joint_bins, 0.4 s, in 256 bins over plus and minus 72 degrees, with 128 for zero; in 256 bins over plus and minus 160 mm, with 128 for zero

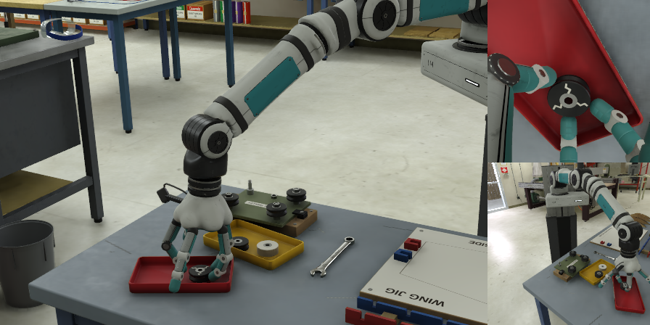R joints -20 82 39 0 53 -145, 771 254 23, 11 4 -99, -96 26 -10, 46, tips 0 -32 145, 112 -36 129, 18 25 147, -18 24 147, -112 -37 129. Torso joints 767. Base. Camera 965 1485 690, -21 -91 -35, -97 24 -4

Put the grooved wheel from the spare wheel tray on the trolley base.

128 128 128 128 128 128 85 128 128 130 128 128 128 129 129 128 127 129 128 128 128 128 128 128 128 128
